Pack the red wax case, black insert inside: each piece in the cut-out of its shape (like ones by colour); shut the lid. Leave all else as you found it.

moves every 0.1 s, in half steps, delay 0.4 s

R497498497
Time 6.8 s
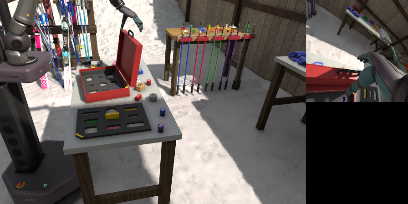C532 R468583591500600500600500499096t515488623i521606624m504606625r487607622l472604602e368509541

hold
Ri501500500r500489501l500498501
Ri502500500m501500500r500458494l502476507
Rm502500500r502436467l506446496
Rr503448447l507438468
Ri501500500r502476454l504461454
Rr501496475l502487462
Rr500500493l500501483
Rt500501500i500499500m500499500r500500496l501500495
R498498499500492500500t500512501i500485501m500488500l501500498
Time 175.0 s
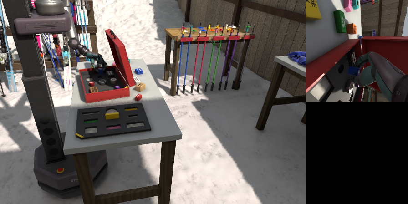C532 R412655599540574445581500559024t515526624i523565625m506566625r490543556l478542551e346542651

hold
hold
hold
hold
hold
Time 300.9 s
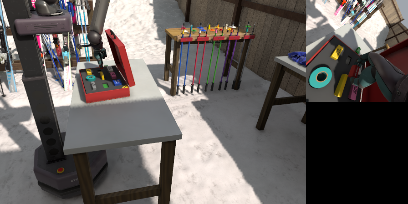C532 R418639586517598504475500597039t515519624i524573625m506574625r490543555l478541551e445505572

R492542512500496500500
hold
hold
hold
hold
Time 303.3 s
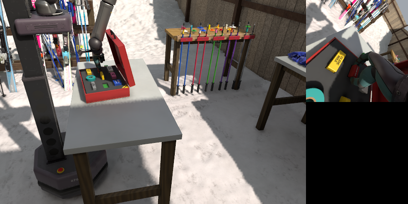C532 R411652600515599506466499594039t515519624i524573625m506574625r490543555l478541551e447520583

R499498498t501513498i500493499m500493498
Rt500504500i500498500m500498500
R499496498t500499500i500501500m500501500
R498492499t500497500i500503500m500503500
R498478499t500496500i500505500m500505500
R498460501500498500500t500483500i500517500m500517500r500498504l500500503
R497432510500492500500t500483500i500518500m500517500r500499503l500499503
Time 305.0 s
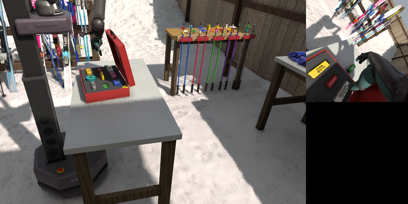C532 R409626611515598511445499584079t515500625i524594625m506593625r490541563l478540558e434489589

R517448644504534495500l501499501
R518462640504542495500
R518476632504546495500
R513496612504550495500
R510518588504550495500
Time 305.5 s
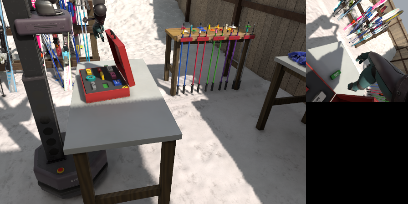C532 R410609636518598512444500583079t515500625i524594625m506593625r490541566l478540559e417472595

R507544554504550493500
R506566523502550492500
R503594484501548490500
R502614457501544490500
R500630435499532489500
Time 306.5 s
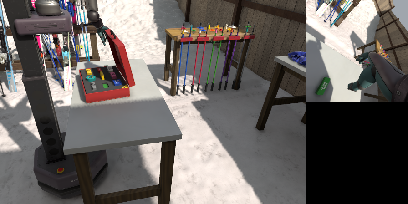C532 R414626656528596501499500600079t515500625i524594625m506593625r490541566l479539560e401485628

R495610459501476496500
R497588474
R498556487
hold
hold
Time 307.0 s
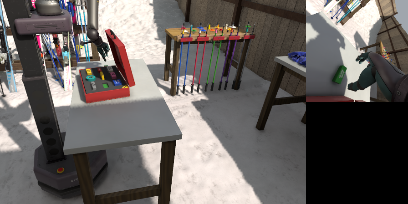C532 R414649644533594503490500599079t515500625i524594625m506593625r490541566l479539560e407514639

hold
R499500498
hold
hold
R499512498
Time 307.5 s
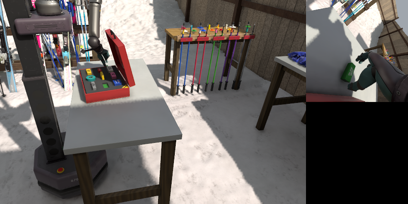C532 R414660642534594506484500599079t515500625i524594625m506593625r490541566l479539560e410528639

R498526499
R500538500
R500542500
R501530498
R499518498
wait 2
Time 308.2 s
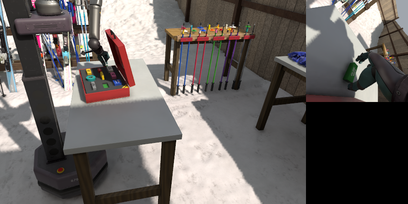C532 R414664642534594506484500599079t515500625i524594625m506593625r490541566l479539560e410531639

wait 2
Rt500503500i500495500m500495500
hold
Rt500503500i500495500m500495500
Rt500503500i500495500m500495500
Rt500503500i500495500m500495500
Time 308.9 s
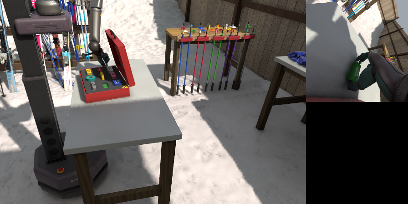C532 R414667642534594506484500599079t515500625i524594625m506593625r490541566l479539560e410535639

Rt500503500i500495500m500495500
Rt500500499i500495500m500495500
Ri500499500m500499500
Rt500508500i500497500m500498500r500500499l500500499
Rt501516500i499495500m500496499r500500497l500500497
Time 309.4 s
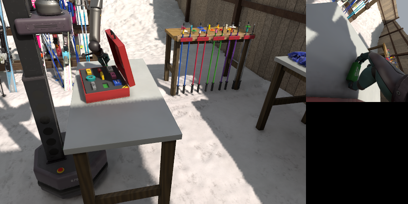C532 R414667642534594506484500599067t515504625i524586625m506586625r490541566l479539560e410535639

Rt501520500i499493500m500493499l501500497
Rt501517500i499492500m500492499r500500497
R499488498t500519499i499489499m500489498r500500497l501501497
R499468496t500518499
R499442489500494500500r500500497
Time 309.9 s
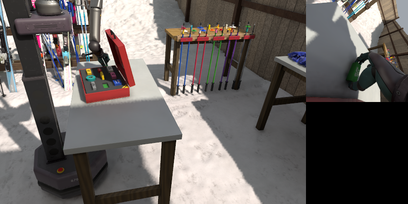C532 R414667642534594506484500599064t515505624i524584625m506584625r490541565l479539559e410535639

R498418477500486500500r500500497l500500498
R500404456500478500500
R503402432500472500500r500501497l500500498
R508410409500474500500e522438475
R514424387500478500500
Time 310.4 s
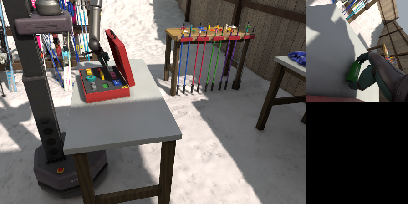C532 R413664642534594506483500599063t515506624i523583625m506584625r490541561l479540555e410532639

R519440370499486502500r499501498l500501499
R524454359499490502500
R526464351
R529470350
R529474348r500501499l500501499e572544429
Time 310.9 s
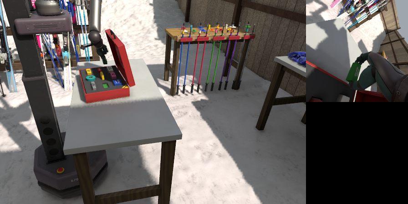C532 R415647630533594511468500595063t515506624i523583625m506583625r491541557l479540552e413518635

R529478348
R530482346
R532486347
R530494346e567556399
R530502346
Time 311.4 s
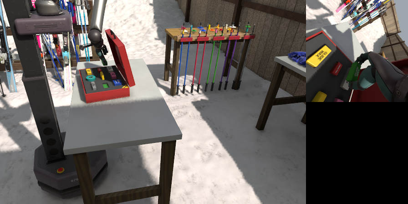C532 R419640606532594512464500593063t515506624i523583625m506583625r490542556l478541551e427521624

R527514350e554566393
R525528357e544574390
R518538374
R514544402
R507544431
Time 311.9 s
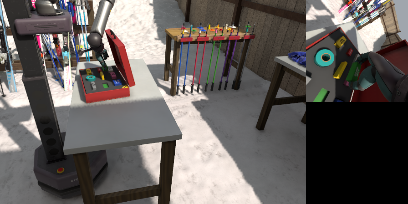C532 R426638574532594512464500593063t515506624i523583625m506583625r490543556l478542551e440531607

R505544460
R502536480
R500524494
hold
R498504499
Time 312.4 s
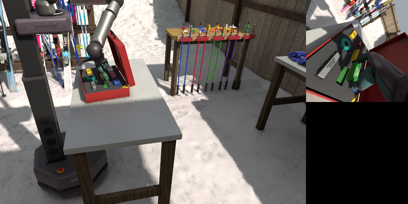C532 R430643553531594513464500593063t515506624i523583625m506583625r490543556l478542551e446543589

hold
hold
hold
hold
R498508501
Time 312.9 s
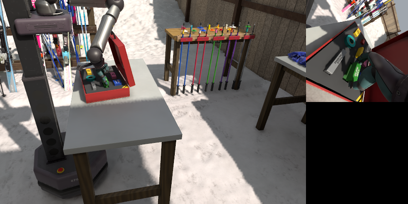C532 R430649550532594512464500593063t515506624i523583625m506583625r490543556l478542551e447547586

R497516503502502499500
R495524503
R496524501
R496518499
R498510499
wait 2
R498500499
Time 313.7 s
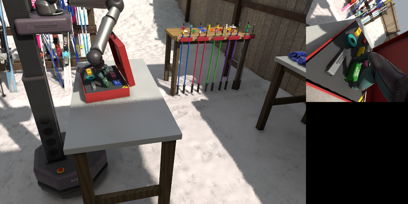C532 R430651550532594513465499594063t515506624i523583625m506583625r490543556l478542551e447549584

hold
Rt500514500i500493500m499493499
R498498499t500505500i500498500m500498500
R498496499t500499500i500501500m500501500
Rt500497500i500503500m500503500
R498492499t500495500i500505500m500505500
R498476499t500495500i500509500m500508500r500499504l500499504
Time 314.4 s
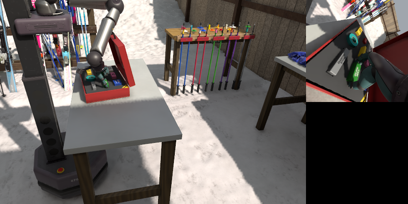C532 R430653550532594513465499594063t515505624i524583625m506584625r490543556l478542551e446550584

R498456499t500499500i500506500m500506500l500499503
R500440500r500498507l501498506
R498436499r500499503l500499502e500464521
R500450500l500500502e499472516
Rr500500502l500500502
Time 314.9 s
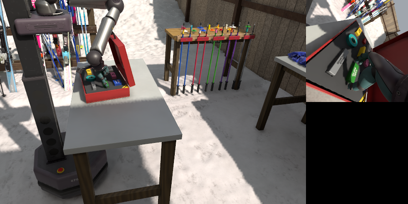C532 R430652550532594513465499594076t515499624i524591625m506591625r490542557l478541552e447549584

Rr500501503
R498496499r500500502
Rr500500502l501500502
hold
hold
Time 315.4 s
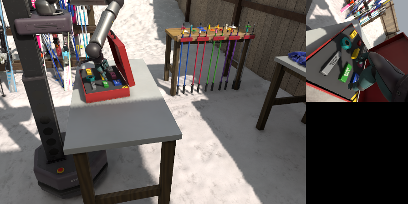C532 R430643550532594513465499594076t515501624i524592625m506592625r490541562l478540556e447543587

Rr500499501l500499501
B498500500
B491499500
B480497500
B469496500
B459495500
B450494500
B443493500
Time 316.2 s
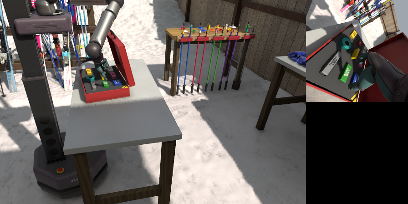C532 R429642550532594513465499594076t515501624i524592625m506592625r490540566l478539560e446543587

B437492500
B433492500
B430491500
B429491500
B429491500
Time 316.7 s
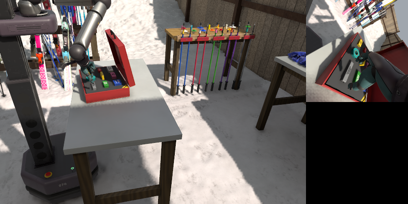C532 R413642541532594513465499594076t515501624i524592625m506592625r490540566l478539560e427543576

B431492499
B435492499
B441493500
B448494500
B456495500
